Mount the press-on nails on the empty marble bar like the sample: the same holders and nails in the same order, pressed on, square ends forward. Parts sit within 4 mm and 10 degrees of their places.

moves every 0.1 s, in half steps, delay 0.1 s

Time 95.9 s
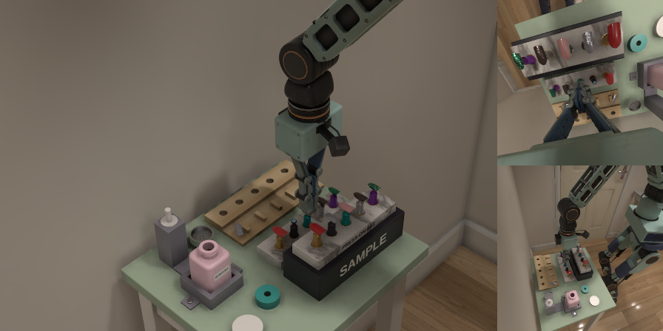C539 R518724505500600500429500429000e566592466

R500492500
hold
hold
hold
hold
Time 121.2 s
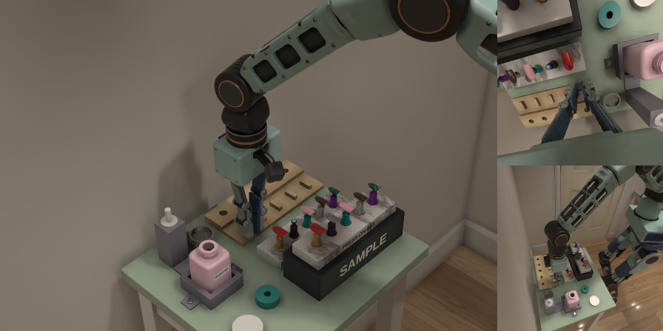C539 R494734503500600501430500429013e552610465

R500504500
hold
hold
R498492502
R495480507
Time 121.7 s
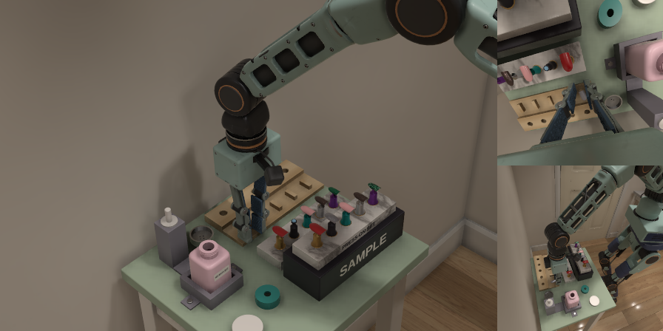C539 R494736503500600501429501429021e552611465

R488474513
R483480518
R485490515
hold
hold
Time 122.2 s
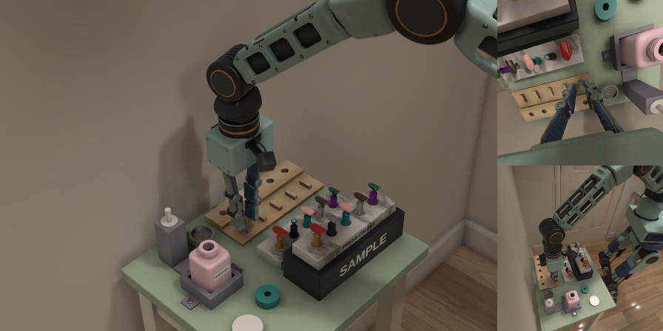C539 R491731507500600501429501429021e552611466

R500500500
hold
R500508500500496500500
R498522500498490500500
R498526500498490500500
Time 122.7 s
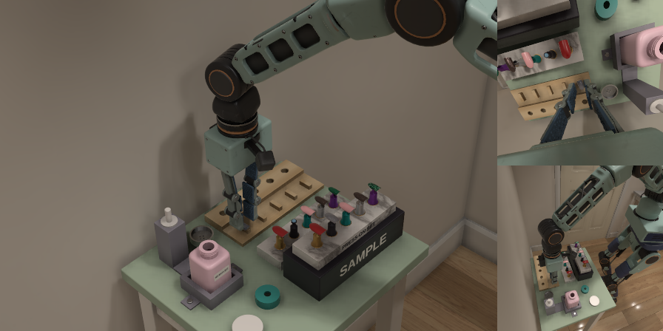C539 R491732507500600500431500428021e552612466

R500516500
R500504498
hold
R500502500500500500490
hold
